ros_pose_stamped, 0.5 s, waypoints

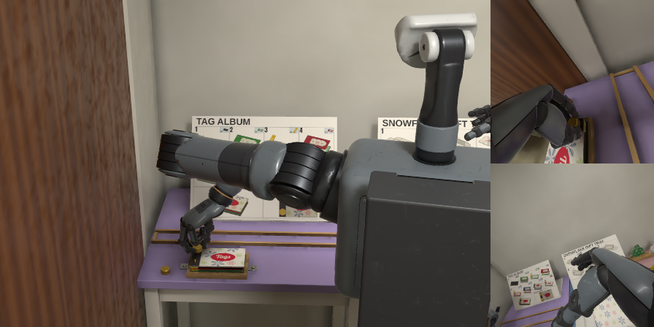R 490 -93 1213, 12 86 -50, 99 -15 -1, 96, tips 17 -13 122, 29 106 123, 6 107 125, -18 107 121. L 438 546 849, 0 1 -100, 64 -77 -1, 16, tips 17 -29 123, 25 -61 125, 6 -63 124, -14 -43 56. Base. Camera -1015 39 1787, 88 23 -42, 25 -97 -1
right_pose: {position: {x: 0.4897, y: -0.0926, z: 1.2127}, orientation: {x: -0.657, y: -0.565, z: -0.375, w: 0.328}}
right_gripper: {position: 0.0960}
right_thumb: {thumb_x: 0.0168, thumb_y: -0.0127, thumb_z: 0.1219}
right_index: {index_x: 0.0291, index_y: 0.1060, index_z: 0.1235}
right_middle: {middle_x: 0.0056, middle_y: 0.1070, middle_z: 0.1246}
right_ring: {ring_x: -0.0180, ring_y: 0.1068, ring_z: 0.1211}
left_pose: {position: {x: 0.4385, y: 0.5456, z: 0.8490}, orientation: {x: -0.940, y: -0.340, z: 0.000, w: 0.007}}
left_gripper: {position: 0.0160}
left_thumb: {thumb_x: 0.0166, thumb_y: -0.0294, thumb_z: 0.1231}
left_index: {index_x: 0.0248, index_y: -0.0612, index_z: 0.1246}
left_middle: {middle_x: 0.0056, middle_y: -0.0626, middle_z: 0.1240}
left_ring: {ring_x: -0.0136, ring_y: -0.0430, ring_z: 0.0562}
base: {forward: 0.0000, left: 0.0000, turn_left: 0.000}

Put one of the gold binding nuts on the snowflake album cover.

right_pose: {position: {x: 0.4898, y: -0.0923, z: 1.2128}, orientation: {x: -0.658, y: -0.565, z: -0.375, w: 0.328}}
left_pose: {position: {x: 0.4390, y: 0.5434, z: 0.8476}, orientation: {x: -0.979, y: 0.206, z: 0.003, w: 0.001}}
left_gripper: {position: 0.0009}
left_thumb: {thumb_x: 0.0167, thumb_y: -0.0401, thumb_z: 0.1202}
left_index: {index_x: 0.0248, index_y: -0.0566, index_z: 0.1233}
left_middle: {middle_x: 0.0056, middle_y: -0.0564, middle_z: 0.1217}
left_ring: {ring_x: -0.0135, ring_y: -0.0431, ring_z: 0.0562}
